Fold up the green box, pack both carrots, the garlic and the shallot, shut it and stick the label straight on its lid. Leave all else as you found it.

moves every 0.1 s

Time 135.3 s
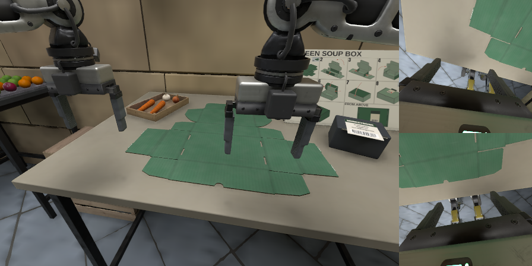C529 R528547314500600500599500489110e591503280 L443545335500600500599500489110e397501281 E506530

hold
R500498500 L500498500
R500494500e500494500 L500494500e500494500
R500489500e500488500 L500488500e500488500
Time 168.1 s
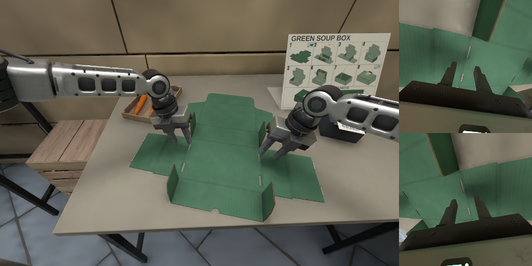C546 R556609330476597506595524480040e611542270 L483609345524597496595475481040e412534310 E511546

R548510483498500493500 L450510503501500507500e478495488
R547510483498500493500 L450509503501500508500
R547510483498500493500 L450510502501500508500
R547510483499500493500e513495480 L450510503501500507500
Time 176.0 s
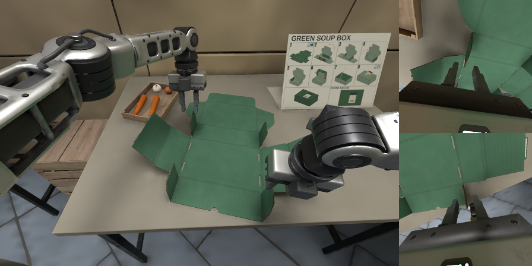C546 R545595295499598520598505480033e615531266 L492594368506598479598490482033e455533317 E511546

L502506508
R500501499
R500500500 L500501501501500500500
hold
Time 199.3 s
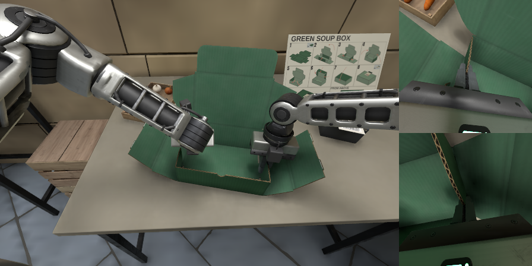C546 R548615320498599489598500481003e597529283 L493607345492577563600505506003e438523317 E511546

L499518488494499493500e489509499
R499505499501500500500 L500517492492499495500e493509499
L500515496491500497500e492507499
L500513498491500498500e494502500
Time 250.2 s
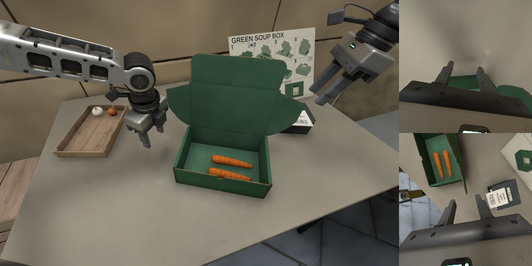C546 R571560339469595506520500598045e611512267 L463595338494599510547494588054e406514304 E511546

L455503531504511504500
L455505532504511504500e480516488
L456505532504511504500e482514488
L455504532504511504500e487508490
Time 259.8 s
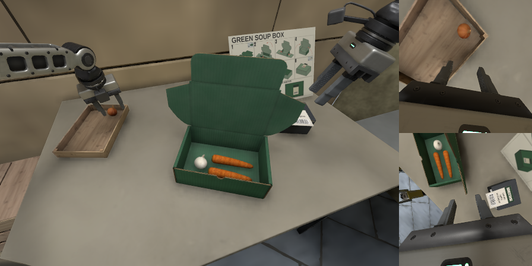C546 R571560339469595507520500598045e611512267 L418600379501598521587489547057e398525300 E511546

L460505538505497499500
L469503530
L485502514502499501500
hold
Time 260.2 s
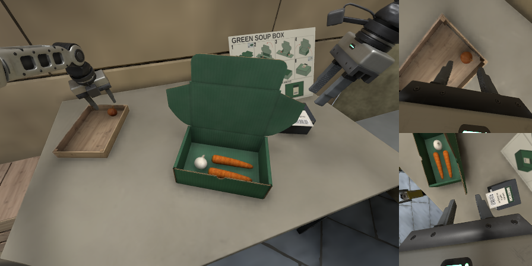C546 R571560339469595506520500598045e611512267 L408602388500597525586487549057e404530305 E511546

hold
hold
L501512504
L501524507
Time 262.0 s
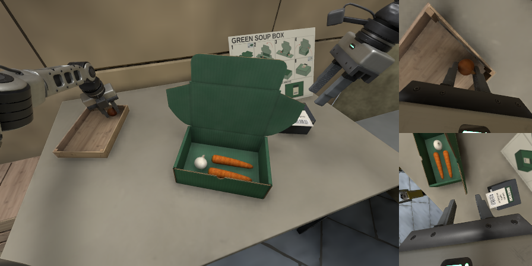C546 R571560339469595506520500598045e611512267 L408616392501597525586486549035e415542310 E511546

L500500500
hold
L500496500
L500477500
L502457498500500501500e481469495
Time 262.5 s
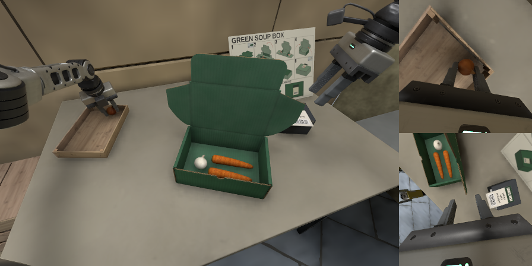C546 R571560339469595506520500598045e611512267 L408612392501597525586486549035e413539309 E511546

L511455489498505501500e476464489
L521465478496510501500e476470485
L530479468496513501500e476475484
L536490463495513502500e480482483
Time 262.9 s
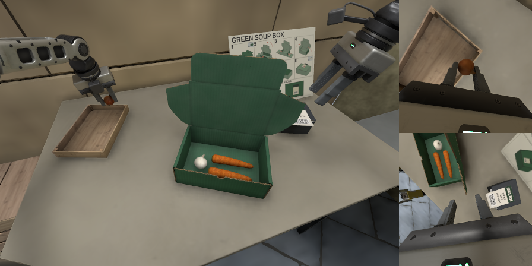C546 R571560339469595506520500598045e611512267 L416597384502598522592490539035e402525303 E511546

L538496460495513502500e485488487
L539497460495513501500e489491490
L539496460495513501500e492492492
L539496461495513502500e496493495
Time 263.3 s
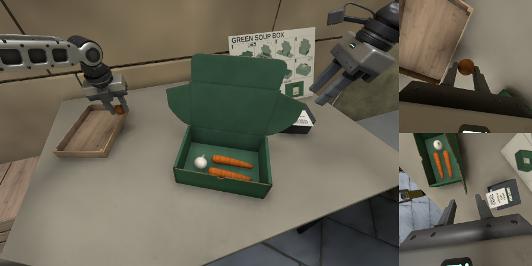C546 R571560339469595506520500598045e611512267 L433595367503599515598494521035e397521298 E511546

L538496461495513502500e500494499
L538497461495514501500e502495501
L539496461495513501500e505493503
L539496461495513501500e509493506
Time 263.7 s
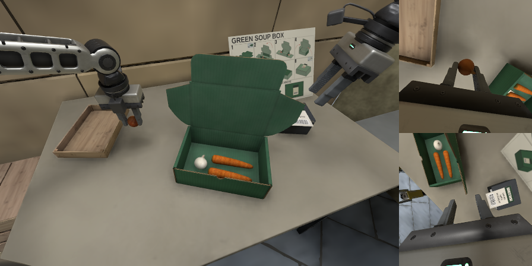C546 R571560339469595506520500598045e611512267 L449593350502600508600498501035e397518298 E511546

L540496463495513502500e513493509
L542496467496513502500e520493514
L547497479496510501500e530494520
L551499492497507500500e538496523
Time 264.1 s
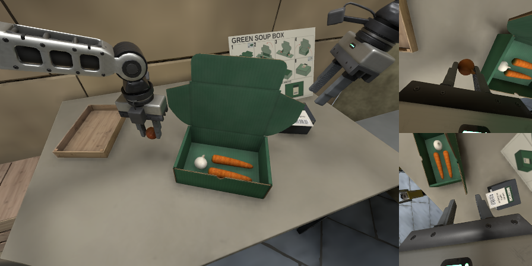C546 R571560339469595507520500598045e611512267 L468592336500600501599500483035e406515305 E511546

L554500500e545498523
L554501503e546500520
L553504504e547503517
L550510504e546507514
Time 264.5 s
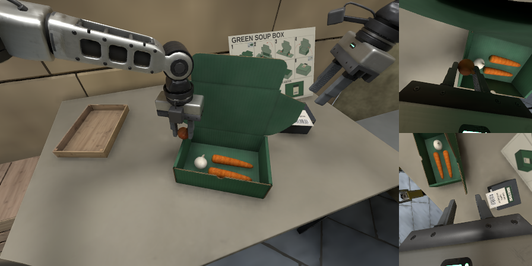C546 R571560339469595506520500598045e611512267 L491592337500600500598500480035e427515313 E511546

L534526503
L516541502
L504544501
L500538500
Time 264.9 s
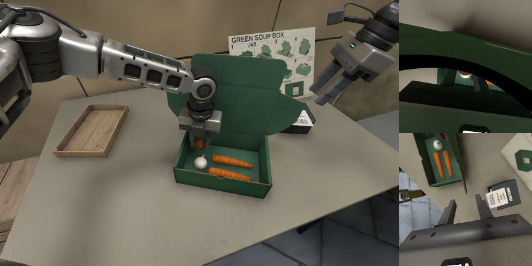C546 R571560339469595506520500598045e611512267 L501607337500600500598500480035e438524317 E511546

L500529500e507515502
L499521500e505509501
L499511500
L500504500
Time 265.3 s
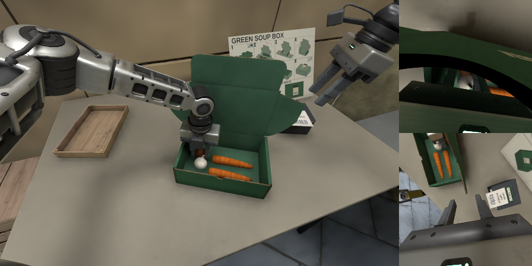C546 R571561339469595506520500598045e611512267 L501617337500600500598500480035e440529317 E511546

hold
hold
L500500500500500500510
L500500500500500500509
hold
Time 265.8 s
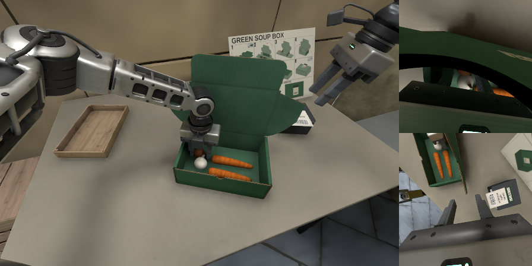C546 R571561339469595506520500598045e611512267 L501617337500600500598500481044e440529317 E511546

hold
L499489500500501500500
L500468500500502500500
L501456497501506500500
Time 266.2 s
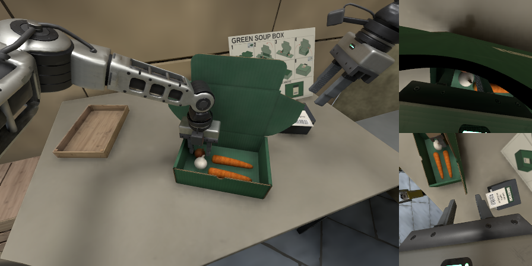C546 R571560339469595506520500598045e611512267 L501611337500600500598500479044e438526317 E511546

L501457492502512500500e492474496
L502463488503517500460e492475495
L503466483503518500460e492479495
L503466482503518499473e491479494
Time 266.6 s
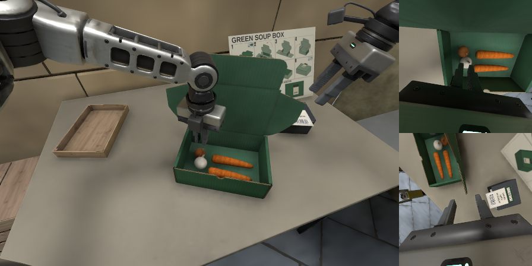C546 R571560339469595506520500598045e611512267 L502593332501600504591501458000e434515315 E511546

L503465484503518499500
L503463489502518500500
L503462495502517500500
R498508501 L503462499503517499500
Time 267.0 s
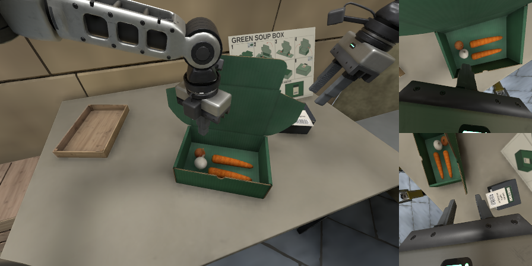C546 R571560339469595506520500598045e611512267 L503577328504600508576502435000e431507312 E511546

R494522502 L503461501503518499500
R491530502 L503461502503518500500e497484493
R491529502 L503461502503518500500e498484493
R492524501 L503461501503518500500e498487494
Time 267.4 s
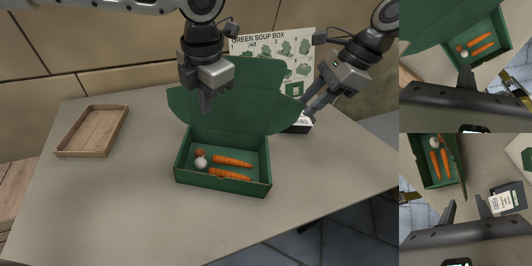C546 R568571340469595506520500598045e611516269 L504560328507599511556505417000e429501309 E511546

R493519501 L502461502503517499500e498489494
R496513501500500499460 L504462504503517499500e500490495
R498506501500500499460 L506463508503518500500e504491496
R500501500500500500463 L509468515503518500500e510493499
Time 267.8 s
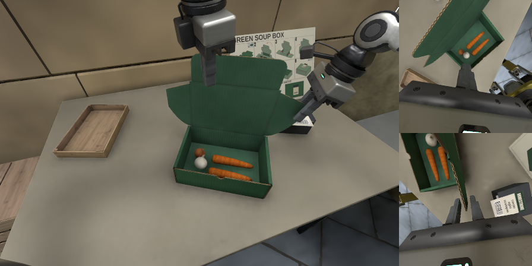C546 R566577340470595506520500598007e610518271 L506543330512598513532509406000e429496307 E511546

L513475523503518499500e515497502
L516482529503518499500
L517487532503518500500
L517491534504518500500
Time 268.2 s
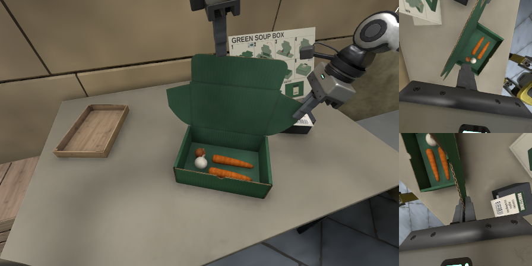C546 R566577340470595506520500598002e610518271 L512534341516598513506513401000e438496309 E511546

L518495535504518499500
L518501533503515499500
L517510531502510500500
R500500500 L514519524502506500500e521510503
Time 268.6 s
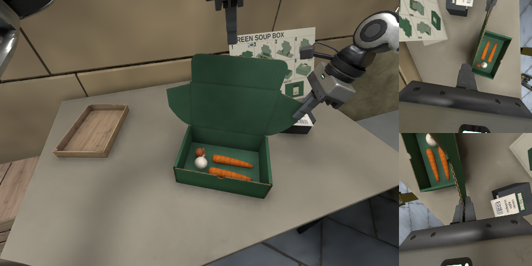C546 R566577340470595506520500598002e610518271 L520534356520597513484516403000e450501311 E511546

L508525512
L502521503
hold
L500502500
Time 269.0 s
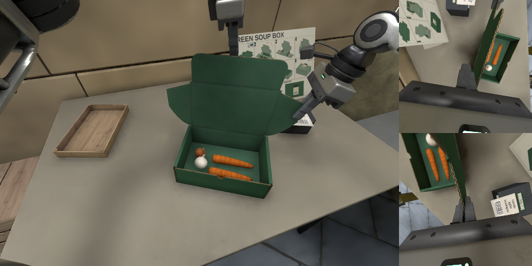C546 R566577340470595506520500598002e610518270 L522542359520597513482517403000e452504312 E511546

L500500500
hold
L501500492
L503501476
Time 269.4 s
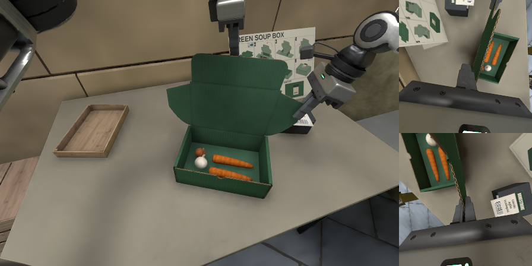C546 R566577340470595506520500598002e610518270 L522543356520597514482517403000e451504312 E511546

L501503465
L496506463e478494498
L494512465e479497498
L494522469e482503500
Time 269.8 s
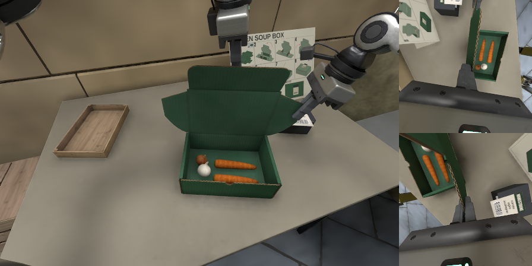C546 R566577340470595508519498598002e611518270 L521545341521597515483519403000e442502312 E511546

L495532476e486509502
L496540485e491513504
L498543496500500501500
L499542506504500500500
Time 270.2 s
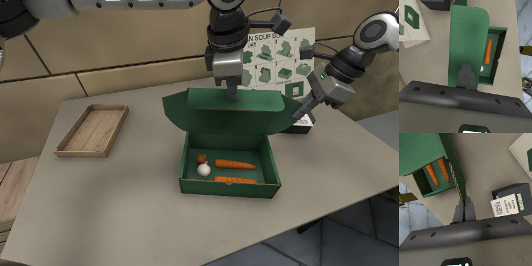C546 R566577340470595507520499598002e610518271 L520560336521596516483520403000e438506313 E511546

L501538516507499499500
L503534524507499499500
L495528515504500500540
L479516492499500499540e478505498
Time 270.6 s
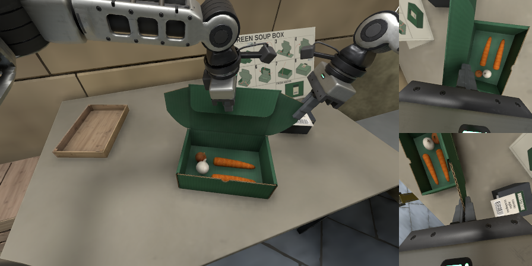C546 R566577340470595506520500598002e610518270 L519572341523594523483527405012e437512315 E511546

L463504477495500499540e461499492
L455496479493501498518e452499487
L452492487493501498500
L450490494493501499500
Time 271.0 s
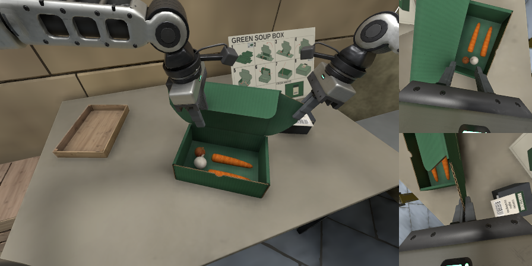C546 R566577340470595506520500598002e610518270 L500570333526595514483519403045e418512310 E511546

L450488500493501499500
L451487507493501499500
L453486515493501499500
L456486521493501499500e480503485
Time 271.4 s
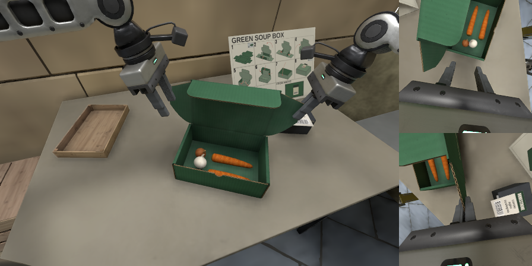C546 R566577340470595506520500598002e610518270 L479564337529596504482509402045e401516301 E511546

L463488528493501499500e491501493
L473489536493501499500e505500504
L489493542494501499500e520499515
L507498545e534499524
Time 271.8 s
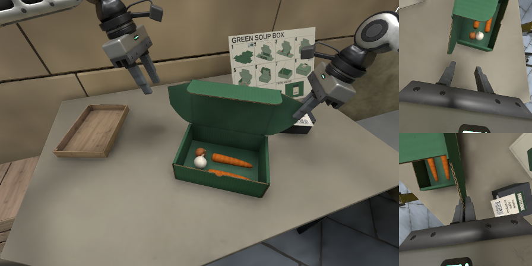C546 R566577340470595506520500598002e610518270 L470560353531595494480501402045e403516302 E511546

L514501535499500500500e532500521
L509502517e517500510
hold
hold
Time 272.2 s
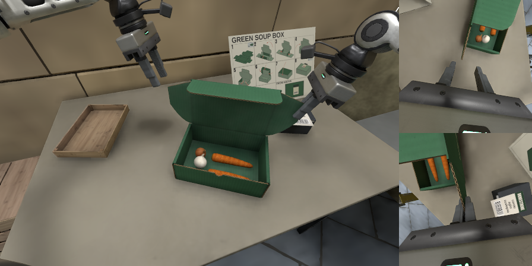C546 R566577340470595506520500598002e610518270 L473560360531595494480500402045e411516307 E511546

hold
L507513505500501500500
L512527508500502501500
L513532506500502501500
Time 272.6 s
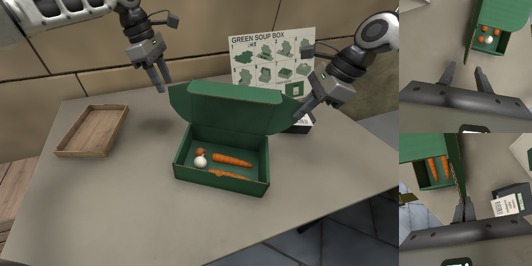C546 R566577340470595506520500598002e610518270 L476568362530595493478500402045e414518309 E511546

L510527502500502500500
L507522499
L505517499501501500500
L503510499
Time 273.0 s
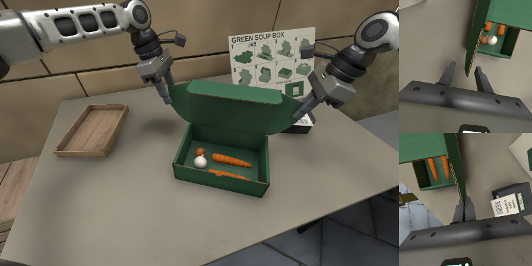C546 R566577340470595506520500598002e610518270 L479577362530595493476500403045e416523311 E511546

hold
hold
L500500500500500500460
L500500500500500500460
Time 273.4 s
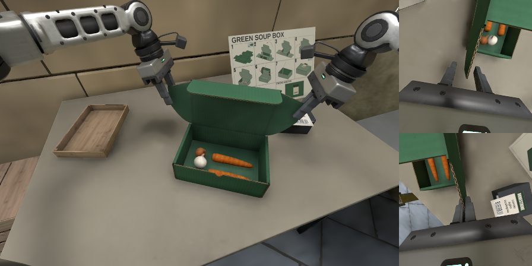C546 R566577340470595506520500598002e610518270 L479577361530595493476500403025e416523311 E511546

L500500500500500500460
hold
hold
hold
R499500497500507500500e503495495 L499500496500492500500e492496496
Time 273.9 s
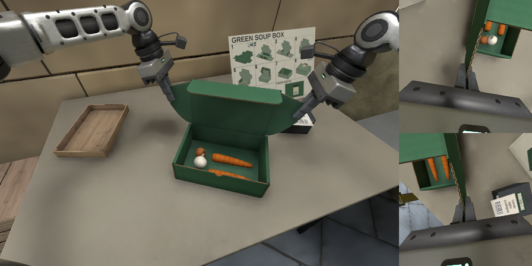C546 R566577340470595506520500598002e610518270 L479577361529595493476500403002e416523311 E511546

R498500493500515500500 L499500492500484500500e487492493
R497500491500518500500 L499500490500481500500
R497500491500518500500 L500500490500480500500
R496500492499518500500 L500500490500480500500
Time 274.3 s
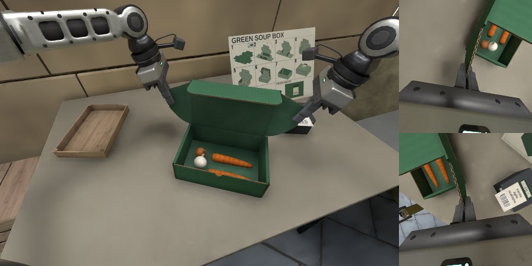C546 R565577337472595514543499590002e614516266 L479577357531595501502501400002e410521307 E511546

R495500492499519500500 L501500490500481500500
R495500492499519500500 L502500490500481500500
R494500492499518500500e501491495 L503500490500481500500
R493500493499518500500e499489497 L503500490499481500500
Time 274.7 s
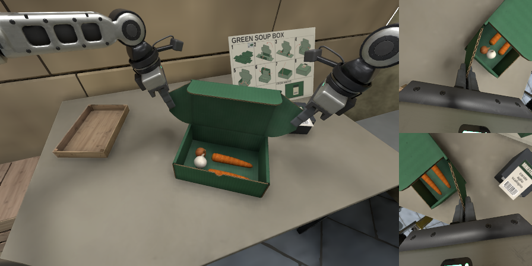C546 R563577333477595521566500575002e615513263 L480577353529595510531501405002e406519305 E511546

R493500493499519500500 L504500490499481500500
R492500494500519500500 L505500490500481500500
R492500494500518500500 L506500491501481500500
R491500494500518500500 L506500491501481499500e502491499
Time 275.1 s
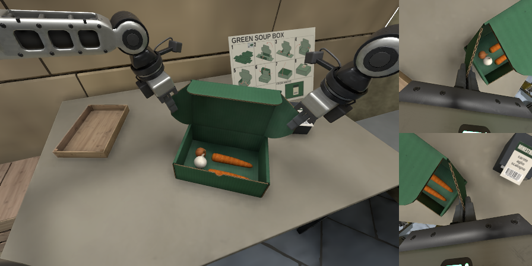C546 R560577331483595527584499554002e614510262 L482577349525595518556501417002e405517304 E511546

R491500494500518500500 L506501490502481499500
R490501494501518500500 L507502490504481499500
R490502494502518500500e492488505 L507503490505482498500
R490502494503518500500e491488506 L507504490506482497500
